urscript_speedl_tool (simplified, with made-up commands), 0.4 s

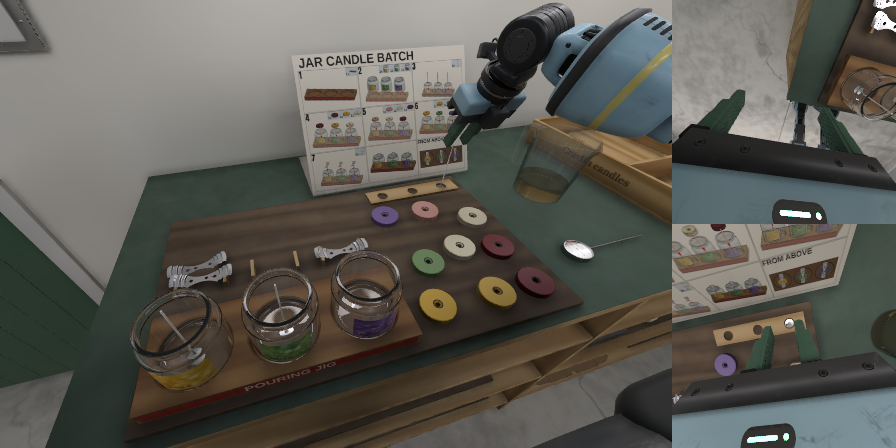R 252 263 548, -12 91 41, 96 0 28, 29. L -366 213 96, -1 100 0, 96 1 27, 98. Base. Head -16 42. Camera 404, 0 68 74, 100 0 0

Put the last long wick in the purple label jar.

right: speedl(in_tool([-0.007, 0.007, 0.067, 0.00, 0.00, 0.00]), a=5)
right: rq_move(188)
left: speedl(in_tool([0.000, 0.000, 0.000, 0.00, 0.00, 0.00]), a=5)
left: rq_move(27)
set_base([0.000, 0.000, 0.000])
set_head([0.00, 0.00])
